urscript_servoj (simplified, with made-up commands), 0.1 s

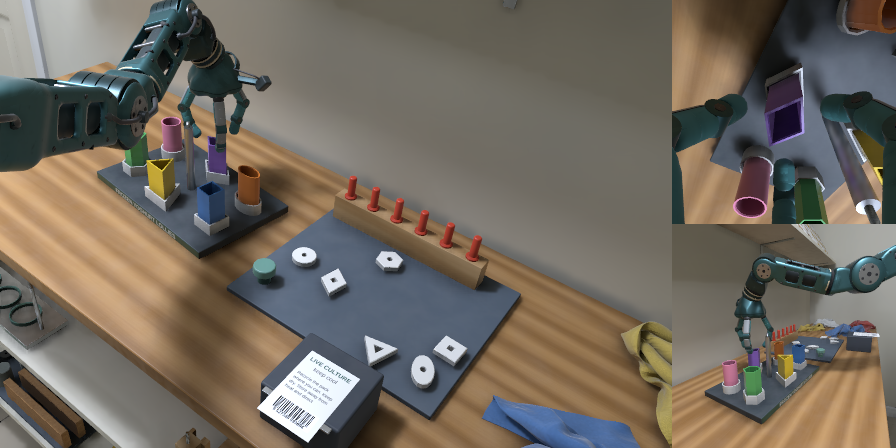R joints -27 57 47 -24 -71 -144, 657 248 115, 1 -1 -100, -99 13 -1, 63, tips 0 -40 152, 34 20 152, -34 20 152. Torso joints 686. Base. Camera -79 -485 711, 68 41 -61, 58 -81 10
servoj([-0.4768, 0.9972, 0.8189, -0.4144, -1.2358, -2.5182])
rq_move(147)
set_thumb([0.000, -0.040, 0.152])
set_index([0.034, 0.020, 0.152])
set_middle([-0.034, 0.020, 0.152])
set_torso([0.686])
set_base([0.000, 0.000, 0.0000])

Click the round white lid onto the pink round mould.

servoj([-0.4432, 0.9303, 1.0227, -0.4214, -1.3415, -2.5605])
set_middle([-0.034, 0.020, 0.153])
set_base([0.000, 0.000, -0.0004])
